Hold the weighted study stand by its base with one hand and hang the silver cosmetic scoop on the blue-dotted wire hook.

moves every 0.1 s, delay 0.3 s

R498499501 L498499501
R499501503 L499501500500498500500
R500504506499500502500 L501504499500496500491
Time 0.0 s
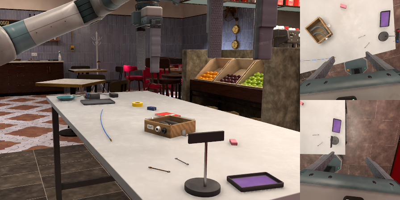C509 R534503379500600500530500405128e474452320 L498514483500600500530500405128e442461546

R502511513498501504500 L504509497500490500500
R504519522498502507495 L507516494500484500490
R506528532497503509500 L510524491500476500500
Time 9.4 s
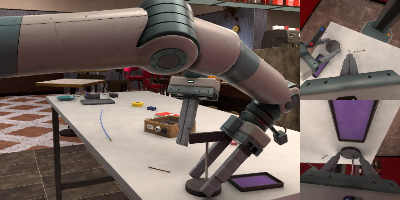C509 R527574416434574490515500401079e504493378 L520558442478588457411500546001e464483517

L496486478473469505500
L497486478473470503500
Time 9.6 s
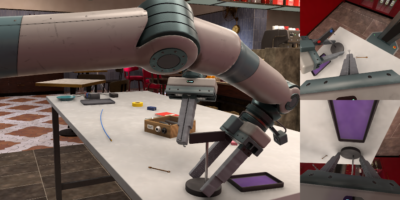C509 R527574416434574490515500401079e504493378 L520557439480582446406500534001e463485520

L497487478474471500500
L497487478475472498500
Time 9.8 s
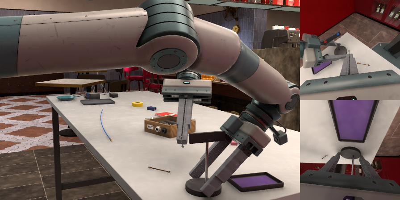C509 R527574416434574490515500401079e504493378 L519555436488573432402500518001e460488529

L497490480479476497500
L498493481483480497500
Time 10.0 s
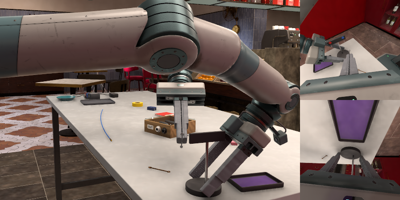C509 R527574416434574490515500401079e504493378 L519553432499562421400500501001e457491538

L499496484488486497500
L500499487492491498500
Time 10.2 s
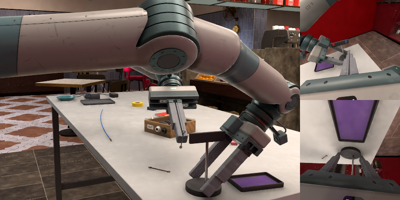C509 R527574416434574490515500401079e504493378 L519551428516548414402500482001e452497547

L500500491
L500501494
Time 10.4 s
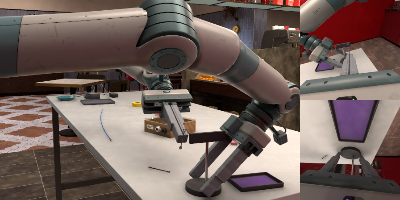C509 R527574416434574490515500401079e504493378 L519550425523543413403500474001e451498548

hold
L499499498499500499500
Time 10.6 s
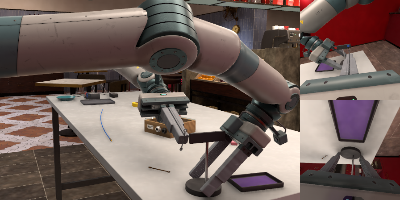C509 R527574416434574490515500401079e504493378 L519550423528538412405500469001e451500548

hold
hold
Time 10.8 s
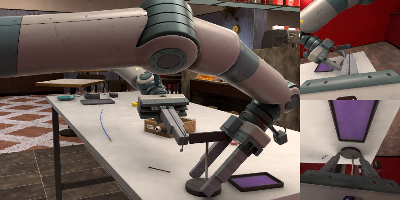C509 R527574416434574490515500401079e504493378 L519551422529538412405499469001e452501548

hold
L500500498
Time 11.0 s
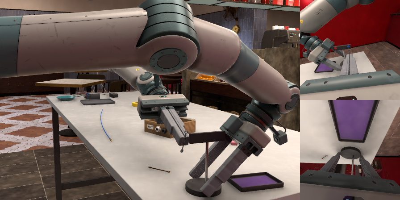C509 R527574416434574490515500401079e504493378 L519550422529537412405500469001e452501548

L501500497
L502501494
L503502492
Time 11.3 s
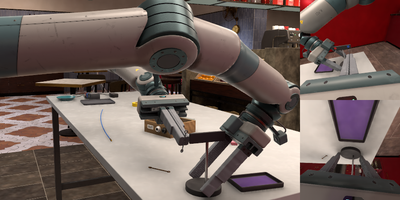C509 R527574416434574490515500401079e504493378 L519550422529537412405500469001e452502548

L503503491
L502504492
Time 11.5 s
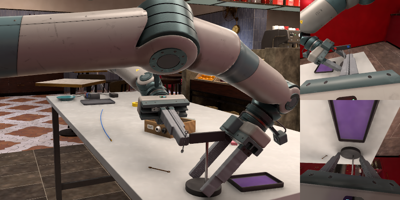C509 R527574416434574490515500401079e504493378 L520551422529537412405500469001e452502547

L502504493
L501504494
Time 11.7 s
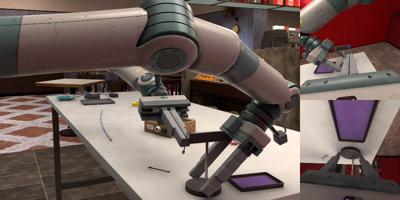C509 R527574416434574490515500401079e504493378 L520551420529537412405500469001e453502546

L501502493
L501501493
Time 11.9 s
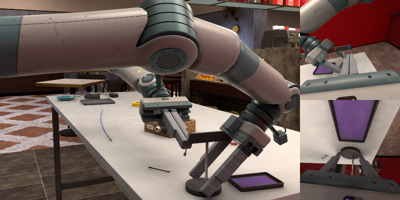C509 R527574416434574490515500401079e504493378 L521552419529537412405500469001e453503545

L501501495
L500501497
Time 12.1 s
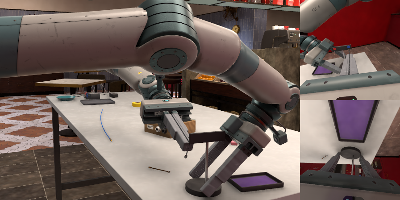C509 R527574416434574490515500401079e504493378 L521553418529537412405500469001e454504544

hold
hold
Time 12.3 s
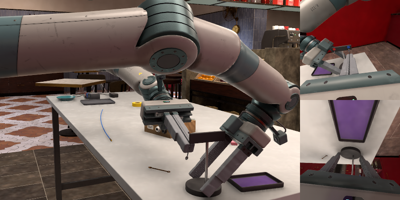C509 R527574416434574490515499401079e504493378 L522553417529537412405500469001e455504543

hold
hold
